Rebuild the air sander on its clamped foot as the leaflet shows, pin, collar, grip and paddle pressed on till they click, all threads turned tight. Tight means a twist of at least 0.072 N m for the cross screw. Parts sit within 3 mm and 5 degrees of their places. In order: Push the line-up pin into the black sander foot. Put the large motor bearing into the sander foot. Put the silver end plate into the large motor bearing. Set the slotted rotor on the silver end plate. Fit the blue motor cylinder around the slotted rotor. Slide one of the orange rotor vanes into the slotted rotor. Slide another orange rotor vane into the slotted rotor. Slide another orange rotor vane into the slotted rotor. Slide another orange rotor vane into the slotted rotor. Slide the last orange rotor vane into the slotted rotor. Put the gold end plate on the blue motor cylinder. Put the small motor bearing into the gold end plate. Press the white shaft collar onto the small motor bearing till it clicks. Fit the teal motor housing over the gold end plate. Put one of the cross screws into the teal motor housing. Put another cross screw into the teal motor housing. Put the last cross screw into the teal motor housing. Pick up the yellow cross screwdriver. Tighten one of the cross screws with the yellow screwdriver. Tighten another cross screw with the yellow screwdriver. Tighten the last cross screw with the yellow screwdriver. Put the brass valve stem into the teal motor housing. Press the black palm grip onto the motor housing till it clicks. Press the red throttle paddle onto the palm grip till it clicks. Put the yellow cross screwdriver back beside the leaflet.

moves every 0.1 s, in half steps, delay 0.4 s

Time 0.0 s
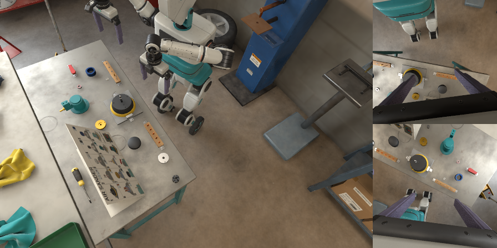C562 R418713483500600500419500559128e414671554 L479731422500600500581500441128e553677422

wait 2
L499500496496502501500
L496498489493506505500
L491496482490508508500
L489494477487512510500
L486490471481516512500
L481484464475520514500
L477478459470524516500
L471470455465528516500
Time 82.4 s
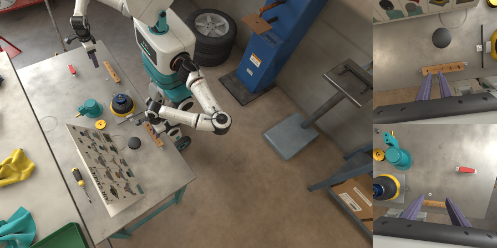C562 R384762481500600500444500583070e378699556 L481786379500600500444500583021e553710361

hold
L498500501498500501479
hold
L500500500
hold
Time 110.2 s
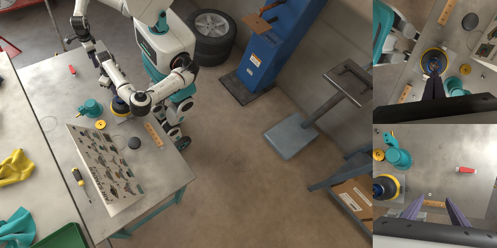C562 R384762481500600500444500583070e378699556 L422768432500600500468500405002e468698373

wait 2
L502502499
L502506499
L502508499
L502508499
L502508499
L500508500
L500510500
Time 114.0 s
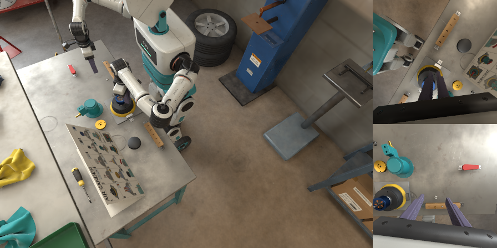C562 R386764471502600501462500593070e376698548 L443761415499600500477500403012e490696359

R518526394498560494500 L543512468
R517526392497562497504e518508409 L514526488
R517526392497562497500e524508413 L501522497
R517524392494562496500e528510418 L500508500
R517524392494562496500
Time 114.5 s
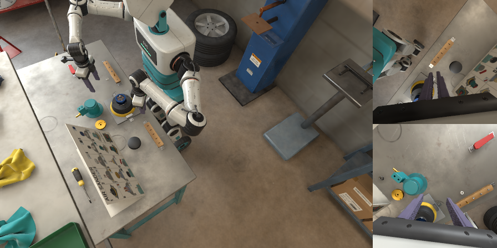C562 R391771443507600500518499598075e374699520 L464758399499600500487500401012e523699354

R516524395495560498500
R514528406495554498500
R511528420493544499503
R507532452496528500500
R501530480
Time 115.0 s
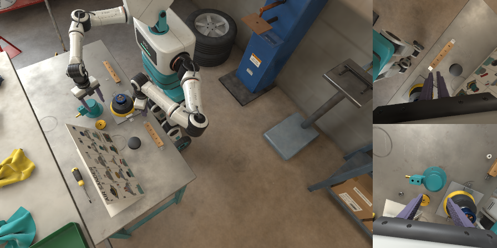C562 R396778413509599493570499571079e382702495 L465762398500600499487499401012e525701353

R499520496498502501500
R497506499
R498500501498500501500
hold
hold
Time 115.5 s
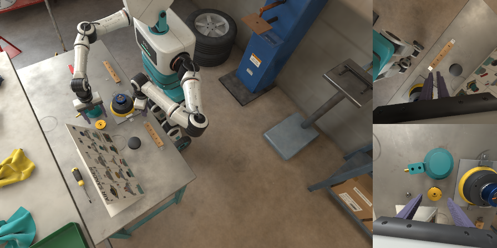C562 R398786399508599489587499549082e390708481 L465762398500600499487499401012e525701353

hold
hold
R501516497
R504534494
R505546491
R503548492
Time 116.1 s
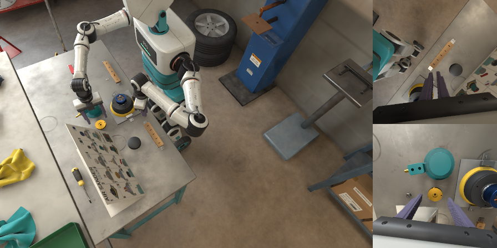C562 R398786399507599488587500549082e389708482 L465762398500600500487499401012e525701353

R504544494
R502534495
R501518497
hold
hold
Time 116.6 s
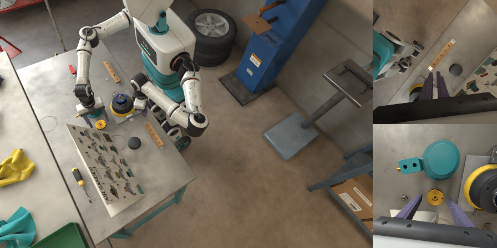C562 R399797398507599488587500549082e391714480 L465762398500600499487499401012e525701353

R500500500
R500500500500500500460
R500500500500500500460
R500500500500500500460
hold
R500500500500500500460
R500500500500500500490
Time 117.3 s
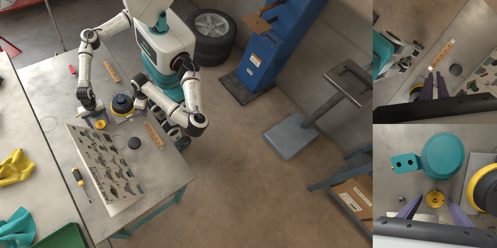C562 R399800397507599488587500549082e392716479 L465762398500600500487499401012e525701353

R500500500500500500490
R500500500500500500490
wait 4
R500480500
R500456500
R500428500
R501410504500502500500
R510398513500514500500
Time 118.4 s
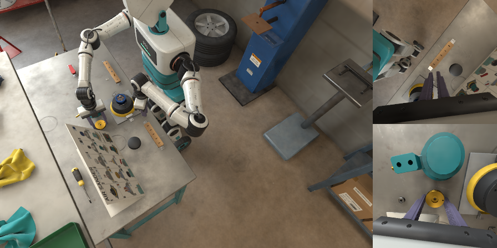C562 R399800397507599488587500549059e392716479 L465762398500600500487499401012e525701353

R523398525502530499500
R537418539502550499500
R549444552500566500500
R553468558500574500500e491444536
R552482561501574497500e500448526
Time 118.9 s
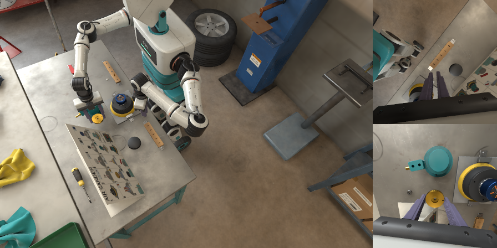C562 R400780398506599487589500545059e390705482 L465762398500600500487500401012e525701353

R552490561501574497500
R553492558502574499500
R554492560502574499500
R554492560501574497500
R548494556501568497500
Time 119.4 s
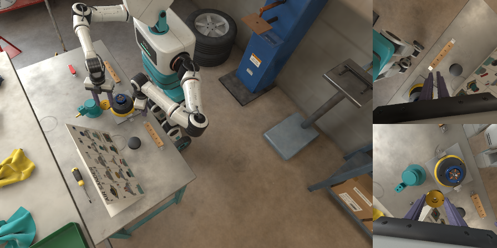C562 R413765412497599485599501486059e387689491 L465762398500600500487500401012e526701353

R541500548502558499500
R528516532502540499500
R514528514502520499500
R504520505
hold
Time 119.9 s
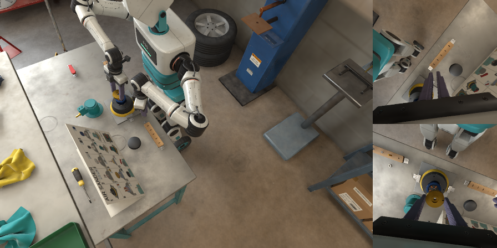C562 R427763428489599490568500427059e391677493 L465762398500600500487500401012e525701353

R500500500
hold
hold
hold
hold
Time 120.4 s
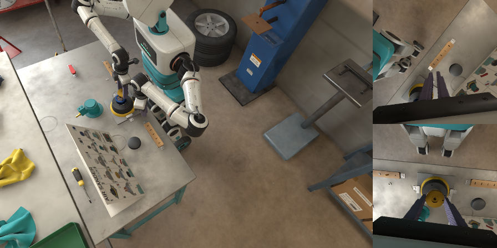C562 R431767433488599493553500415059e392676491 L465762398500600500487499401012e525701353

R499500498500502500500
R494500496
R491500495500502500500
R490500496500504500500
R489500494
R491500493498504501500
R491502495
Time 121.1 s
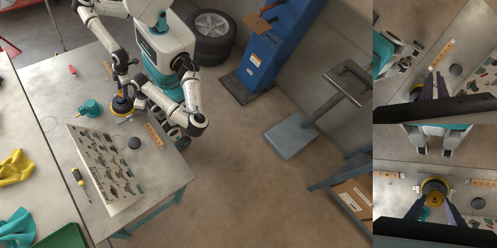C562 R430767432488599493552500415059e392677491 L465762398500600500487499401012e525701353

R490502496
R489502494
R494502496
R497504499
R500506500
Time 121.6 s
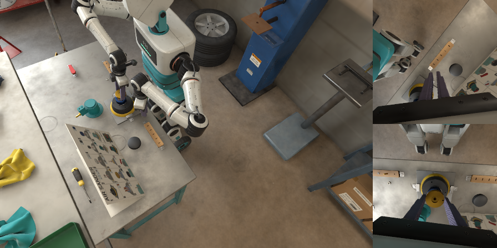C562 R428768431487599493549500413059e392677492 L465762398500600500487499401012e525701353

R500508500
R500510500
R500512500
R502512499
R502510499
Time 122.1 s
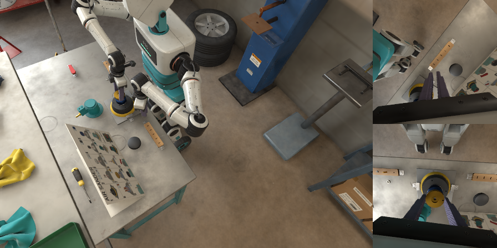C562 R426769430487599493549500413059e391678492 L465762398500600499487499401012e525701353

R500508500
R500506500
R500506500
R500504500
R500504500
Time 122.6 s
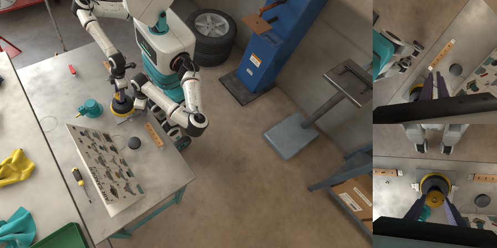C562 R426772430487599493549500413059e391680490 L465762398500600500487499401012e525701353

R500504500
R500506500500498500500
R500508500500494500500
R500506500500494500500
hold
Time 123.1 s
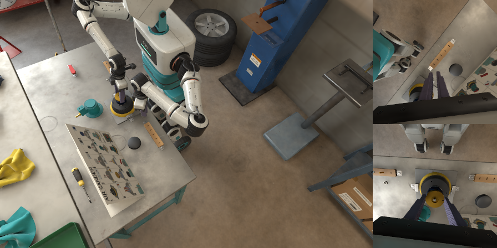C562 R426774430487599493549500413059e391680490 L465762398500600500487499401012e525701353

hold
R500502500502500499511
hold
R500502500500500500500
hold
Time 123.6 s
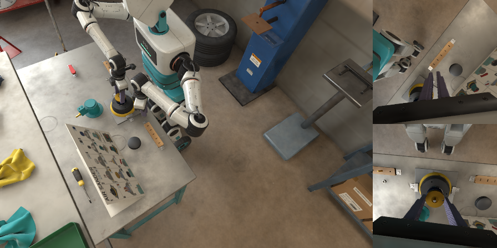C562 R426775430488599492552500415059e391681490 L465762398500600499487499401012e525701353

hold
hold
hold
hold
R500482500 L492502501499488498500
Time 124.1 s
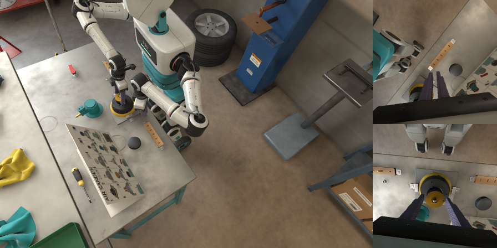C562 R426775430488599493552500415070e391681490 L465762398500600500487499401012e525701353

R498462505500500500496 L481504506501472497503
R487448520502504499500 L470508510501456497500
R473448541501508497490e485468555 L460508512500444496505
R459476566502510495500 L451510513500436496500
R448508585504514494494 L448510514502430495500e442488506
R444524591504516494500 L446512515502426495500e445490507
R444528591504516494493 L446510515503426497504e450494509
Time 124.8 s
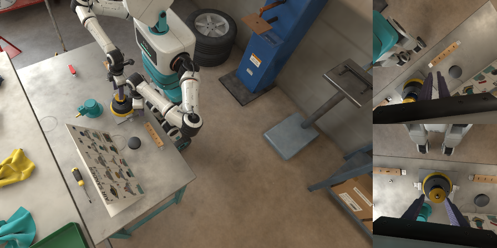C562 R424767433488599493550500414060e390678494 L460763399502600500512500401017e520701353

R445530593505516491500 L448510516503428497500e456496509
R445530593505516491494 L446510517504428499500
R446530591504516494500 L444512516506426498500
R447532588504516494497 L446512515506426500504
R457544571505512496500 L446510515504428500500
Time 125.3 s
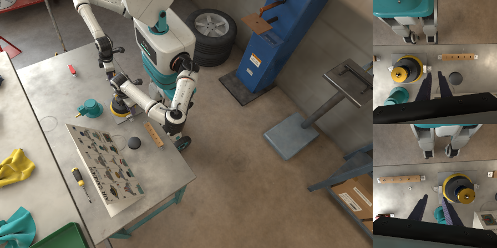C562 R410770456494600497538499408047e381679518 L446766403506600505572499430021e503698355

R471554550503508497500e501530545 L444510516504428500500e472496511
R484550526502504499500 L443512514505428502500
R494538507 L444510510505426502504
R500522500 L445510507506426504500
L445510503504428505500
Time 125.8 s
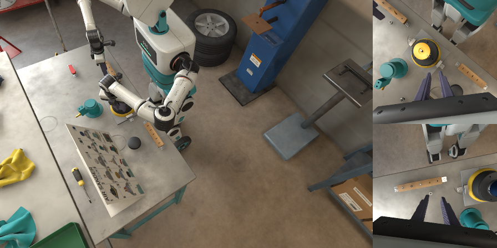C562 R397780479500600500525500403038e378689547 L431769408502599512600499493025e493699358

R500500500 L446510500504428505500
L447510495504426505504e482494509
L449512490504426505500e484494509
L449510486503428507500e479494513
L451510481502428506500
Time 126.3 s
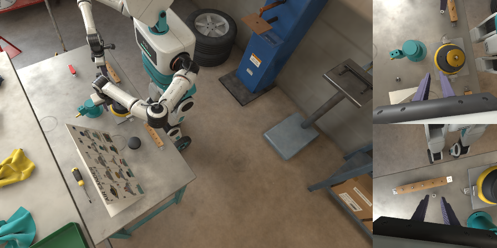C562 R396787481500600500524500403038e377693548 L415772410490599514581500559029e486699361

L454508475500426506504
L454510471500426506500
L456510466499426507500
L459512462499428507500
L461510457499428507503
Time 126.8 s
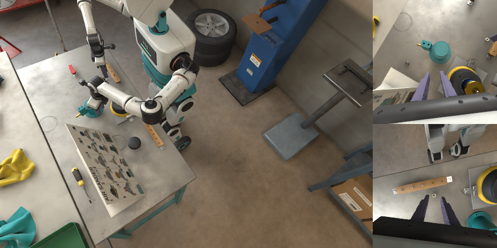C562 R395787481500600500524500403038e377693548 L401775406478597506523500597037e480698364

L463510455498426505500
L464510454496426506500
L464512454493428505500e457500539
L465510456495428504504
L468512459495434504500
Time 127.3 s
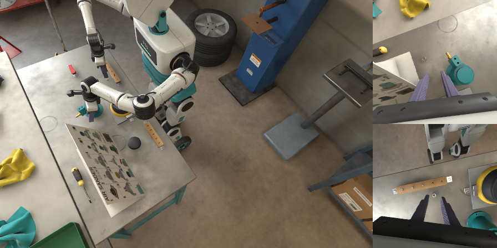C562 R395787481500600500524500403038e377693548 L389778396475596488455500589040e472698369

L475518465495442504500
L485526478496462501500
L491530488496482501500
L498520494
hold
